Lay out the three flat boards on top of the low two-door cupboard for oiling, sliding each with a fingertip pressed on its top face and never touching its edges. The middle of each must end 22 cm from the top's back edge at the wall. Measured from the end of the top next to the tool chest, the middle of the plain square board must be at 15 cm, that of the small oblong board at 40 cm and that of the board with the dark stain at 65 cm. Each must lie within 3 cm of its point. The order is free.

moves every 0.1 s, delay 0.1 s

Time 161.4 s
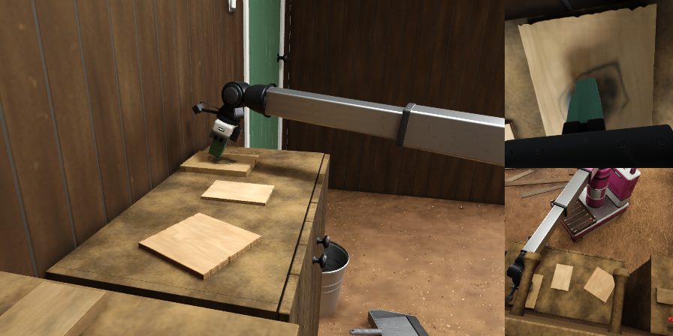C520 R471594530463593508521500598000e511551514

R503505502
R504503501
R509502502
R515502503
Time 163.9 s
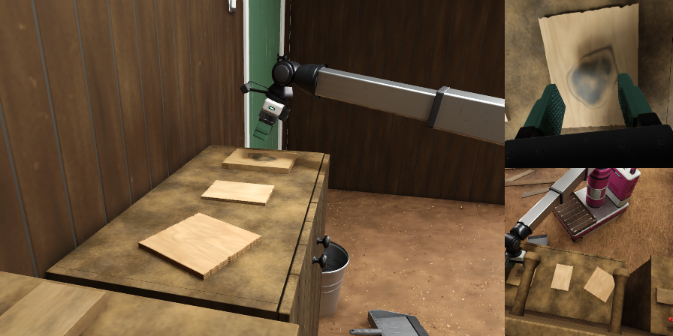C520 R509572533463593508521500598089e548532515

R530466482
R527474484
R520483489
R514488493
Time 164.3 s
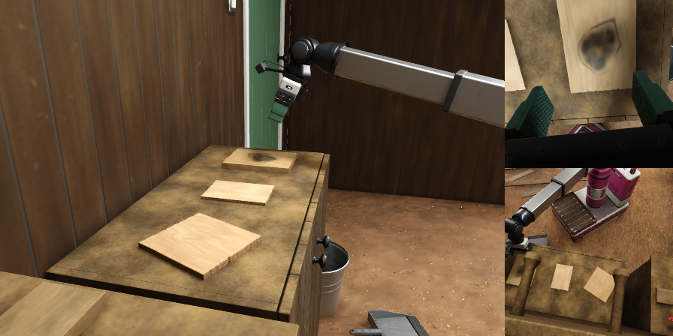C520 R520561526463593508521500598094e558522508

hold
R503498499
hold
hold
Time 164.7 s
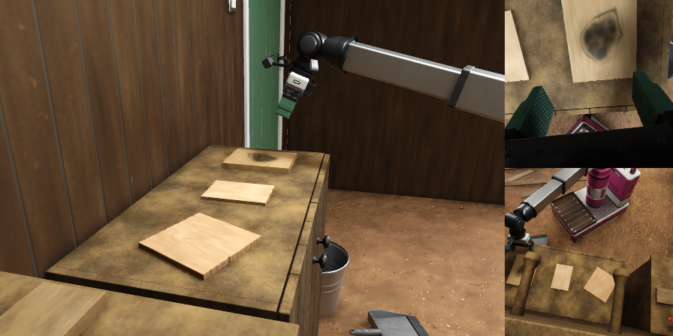C520 R522560525463593508521500598094e560521507

hold
hold
hold
hold
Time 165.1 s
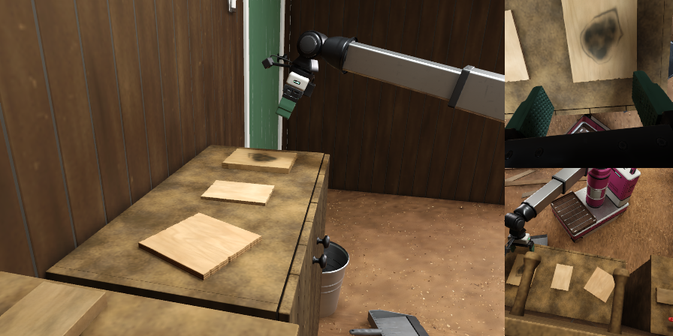C520 R522560525463593508521500598094e560521507

hold
hold
hold
hold
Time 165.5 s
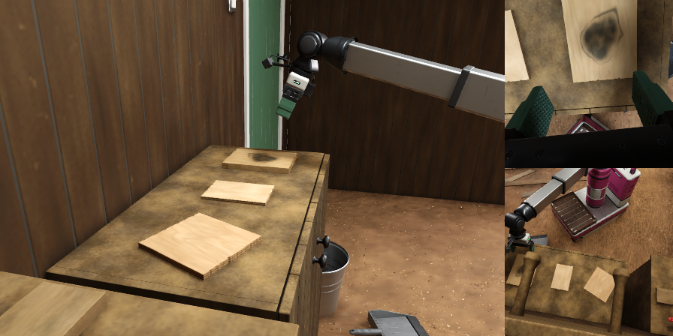C520 R522560525463593508521500598094e560521507

done
